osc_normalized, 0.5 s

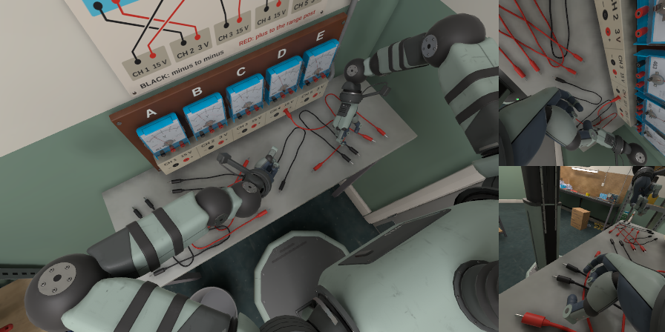R 378 -263 35, -55 -18 -81, -25 97 -4, 30, tips 13 10 92, 13 69 93, 5 37 62, -9 34 56. L 410 12 167, 48 -88 -6, -2 -8 100, 11, tips 14 -23 90, 15 -56 91, 5 -36 63, -9 -34 55. Base. Camera 195 201 762, 33 -18 -93, -49 -87 -1

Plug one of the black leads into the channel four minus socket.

[-0.043, -0.025, -0.012, -0.085, -0.020, 0.130, -0.07, 0.002, -0.027, 0.030, -0.001, 0.034, 0.037, 0.000, 0.000, 0.000, 0.000, 0.000, 0.000, 0.000, 0.000, 0.000, 0.000, 0.000, 0.000, 0.73, 0.000, 0.000, 0.000, 0.000, 0.000, 0.000, 0.000, 0.000, 0.000, 0.000, 0.000, 0.000, 0.000, 0.000, 0.000]
